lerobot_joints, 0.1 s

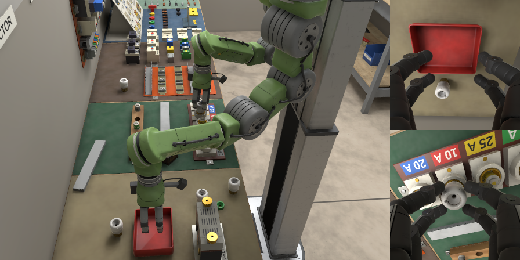R joints -22 -46 40 119 60 -148 7, 260 -125 84, 0 0 -100, 26 96 0, 24, tips 19 -20 146, 18 20 146, -18 18 145, -18 -20 145. L joints 31 -15 71 50 130 135 8, 440 417 112, 0 0 -100, 0 100 0, 61, tips 19 38 147, 18 -38 147, -18 -38 146, -18 38 147. Torso joints 813. Base. Camera 392 1032 927, -7 -76 -64, -100 8 2
{"right_j1.pos": -21.8, "right_j2.pos": -46.1, "right_j3.pos": 40.0, "right_j4.pos": 118.8, "right_j5.pos": 60.1, "right_j6.pos": -147.7, "right_j7.pos": 7.0, "right_grip.pos": 19, "right_thumb_x.pos": 18.8, "right_thumb_y.pos": -20.3, "right_thumb_z.pos": 145.8, "right_index_x.pos": 18.4, "right_index_y.pos": 20.0, "right_index_z.pos": 145.8, "right_middle_x.pos": -18.4, "right_middle_y.pos": 18.2, "right_middle_z.pos": 145.0, "right_ring_x.pos": -18.4, "right_ring_y.pos": -20.1, "right_ring_z.pos": 145.3, "left_j1.pos": 31.5, "left_j2.pos": -14.7, "left_j3.pos": 71.1, "left_j4.pos": 49.7, "left_j5.pos": 130.0, "left_j6.pos": 134.6, "left_j7.pos": 8.4, "left_grip.pos": 48, "left_thumb_x.pos": 18.6, "left_thumb_y.pos": 38.2, "left_thumb_z.pos": 146.8, "left_index_x.pos": 18.4, "left_index_y.pos": -38.3, "left_index_z.pos": 146.8, "left_middle_x.pos": -18.4, "left_middle_y.pos": -37.8, "left_middle_z.pos": 146.3, "left_ring_x.pos": -18.4, "left_ring_y.pos": 37.6, "left_ring_z.pos": 146.9, "t1.pos": 812.8, "forward.pos": 0.0, "left.pos": 0.0, "turn_left.pos": 0.0}

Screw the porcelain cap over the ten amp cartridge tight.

{"right_j1.pos": -22.0, "right_j2.pos": -43.2, "right_j3.pos": 35.9, "right_j4.pos": 121.2, "right_j5.pos": 62.7, "right_j6.pos": -150.8, "right_j7.pos": -17.7, "right_grip.pos": 19, "right_thumb_x.pos": 18.9, "right_thumb_y.pos": -19.7, "right_thumb_z.pos": 145.8, "right_index_x.pos": 18.4, "right_index_y.pos": 19.9, "right_index_z.pos": 145.7, "right_middle_x.pos": -18.4, "right_middle_y.pos": 19.3, "right_middle_z.pos": 145.0, "right_ring_x.pos": -18.4, "right_ring_y.pos": -19.3, "right_ring_z.pos": 145.2, "left_j1.pos": 31.5, "left_j2.pos": -14.7, "left_j3.pos": 71.1, "left_j4.pos": 49.7, "left_j5.pos": 130.0, "left_j6.pos": 134.6, "left_j7.pos": 8.4, "left_grip.pos": 48, "left_thumb_x.pos": 18.6, "left_thumb_y.pos": 38.4, "left_thumb_z.pos": 146.8, "left_index_x.pos": 18.4, "left_index_y.pos": -38.4, "left_index_z.pos": 146.8, "left_middle_x.pos": -18.4, "left_middle_y.pos": -37.6, "left_middle_z.pos": 146.6, "left_ring_x.pos": -18.4, "left_ring_y.pos": 38.2, "left_ring_z.pos": 147.1, "t1.pos": 812.8, "forward.pos": -0.2, "left.pos": -0.2, "turn_left.pos": 0.0}
